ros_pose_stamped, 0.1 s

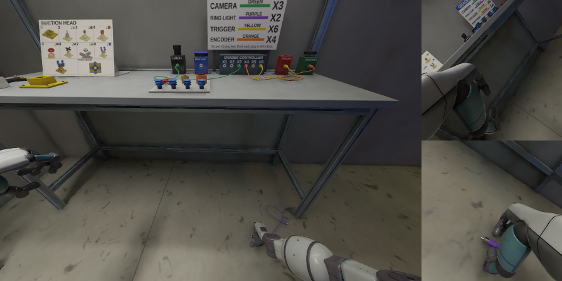R 732 -278 -1, 1 3 -100, 100 -8 0, 17, tips 24 32 133, 26 84 135, 9 54 93. L 597 518 702, 40 3 -92, -83 43 -35, 16, tips 24 -32 134, 26 -84 135, 9 -54 93. Base. Camera 330 3 1045, 82 3 -57, 4 -100 0
right_pose: {position: {x: 0.7324, y: -0.2781, z: -0.0007}, orientation: {x: -0.736, y: -0.677, z: -0.013, w: 0.010}}
right_gripper: {position: 0.0167}
right_thumb: {thumb_x: 0.0241, thumb_y: 0.0321, thumb_z: 0.1328}
right_index: {index_x: 0.0256, index_y: 0.0842, index_z: 0.1350}
right_middle: {middle_x: 0.0085, middle_y: 0.0542, middle_z: 0.0929}
left_pose: {position: {x: 0.5968, y: 0.5184, z: 0.7020}, orientation: {x: -0.524, y: 0.827, z: -0.097, w: 0.179}}
left_gripper: {position: 0.0165}
left_thumb: {thumb_x: 0.0245, thumb_y: -0.0322, thumb_z: 0.1335}
left_index: {index_x: 0.0257, index_y: -0.0838, index_z: 0.1351}
left_middle: {middle_x: 0.0085, middle_y: -0.0543, middle_z: 0.0928}
base: {forward: 0.0000, left: 0.0000, turn_left: 0.000}

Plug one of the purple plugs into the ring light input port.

right_pose: {position: {x: 0.7304, y: -0.2763, z: -0.0007}, orientation: {x: -0.739, y: -0.674, z: -0.010, w: 0.007}}
right_gripper: {position: 0.0101}
right_thumb: {thumb_x: 0.0241, thumb_y: 0.0371, thumb_z: 0.1328}
right_index: {index_x: 0.0256, index_y: 0.0792, index_z: 0.1350}
right_middle: {middle_x: 0.0085, middle_y: 0.0540, middle_z: 0.0927}
left_gripper: {position: 0.0169}
left_index: {index_x: 0.0257, index_y: -0.0837, index_z: 0.1351}
left_middle: {middle_x: 0.0085, middle_y: -0.0547, middle_z: 0.0933}
